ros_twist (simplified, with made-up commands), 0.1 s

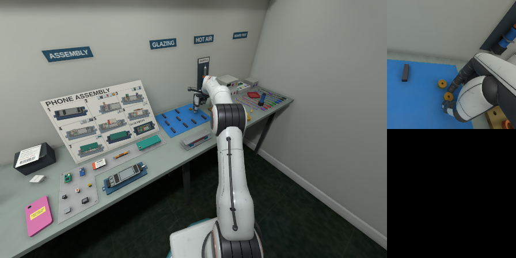R 861 -132 22, 3 21 -98, 98 -19 -1, 9, tips 21 45 176, 22 88 178, 9 63 92, -14 60 82, -31 58 75. Camera 23 131 581, 73 -22 -65, -29 -96 0

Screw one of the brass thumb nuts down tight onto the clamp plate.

twist: {linear: {x: -0.003, y: -0.004, z: 0.101}, angular: {x: 0.00, y: 0.00, z: 0.00}}
gripper: {position: 0.000}
thumb: {thumb_x: 0.000, thumb_y: 0.000, thumb_z: 0.000}
index: {index_x: 0.000, index_y: 0.000, index_z: 0.000}
middle: {middle_x: 0.000, middle_y: 0.000, middle_z: 0.000}
ring: {ring_x: 0.000, ring_y: 0.000, ring_z: 0.000}
little: {little_x: 0.000, little_y: 0.000, little_z: 0.000}
